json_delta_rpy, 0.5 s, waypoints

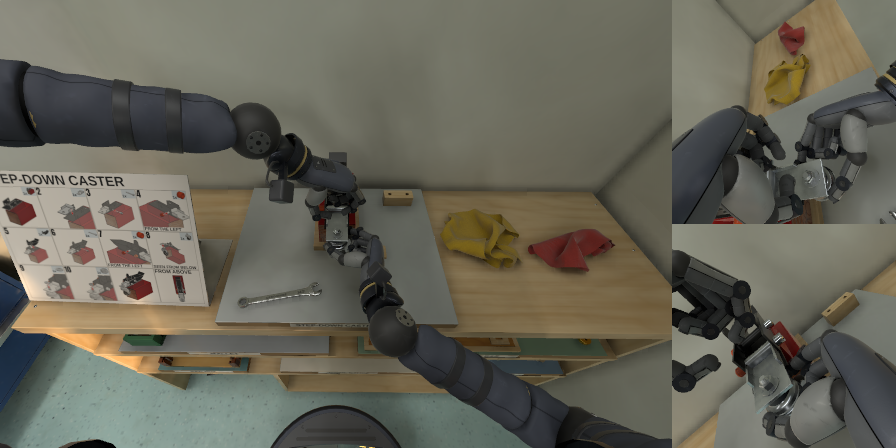R 475 -3 145, 61 75 -25, 77 -63 -1, 23, tips 15 20 124, 15 72 126, 6 45 63, -10 43 56, -22 42 51. L 478 -1 212, 1 -4 -100, -26 96 -5, 8, tips 18 -30 107, 18 -62 108, 7 -43 75, -10 -40 66, -22 -39 59. Base. Head 0 50. Camera 128 1 607, 64 0 -77, 0 -100 0

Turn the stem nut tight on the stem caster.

{"right": {"position": {"x": -0.7, "y": -0.7, "z": 0.7}, "rotation": {"roll": 0.1, "pitch": 0.0, "yaw": 0.0}, "grip": 0.08, "thumb": {"thumb_x": 3.3, "thumb_y": 17.1, "thumb_z": -3.8}, "index": {"index_x": 3.0, "index_y": -19.4, "index_z": -4.9}, "middle": {"middle_x": 0.0, "middle_y": 0.1, "middle_z": 0.0}, "ring": {"ring_x": -0.1, "ring_y": 0.2, "ring_z": 0.0}, "little": {"little_x": 0.4, "little_y": 0.0, "little_z": -0.1}}, "left": {"position": {"x": -1.5, "y": 0.6, "z": -6.3}, "rotation": {"roll": 0.1, "pitch": -0.1, "yaw": 26.3}, "grip": 0.02, "thumb": {"thumb_x": 0.0, "thumb_y": -3.4, "thumb_z": -1.2}, "index": {"index_x": 0.0, "index_y": 3.0, "index_z": -1.5}, "middle": {"middle_x": 0.0, "middle_y": -0.1, "middle_z": -0.4}, "ring": {"ring_x": -0.5, "ring_y": 0.0, "ring_z": -1.1}, "little": {"little_x": 0.2, "little_y": 0.0, "little_z": 0.1}}, "head": {"pan": -0.1, "tilt": 0.0}}
